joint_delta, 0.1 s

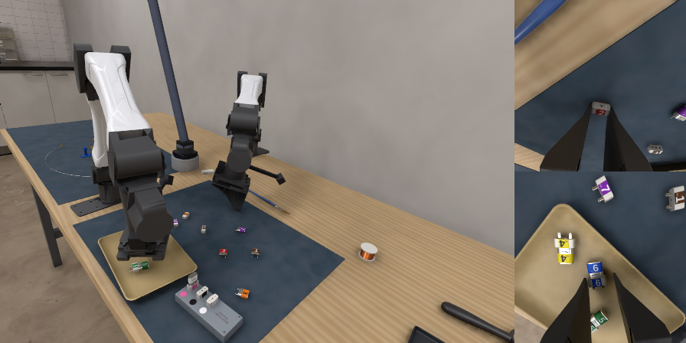R joints -14 21 105 61 85 30, 342 -330 21, -10 12 -99, 70 71 2, 33. L joints 52 48 60 71 75 -88, 347 -71 14, -19 -17 -97, 64 -77 0, 21. Camera 813 -586 439, -57 71 -41, 76 65 8

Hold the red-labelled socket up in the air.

R530495453532527531500 L500486496511500496490
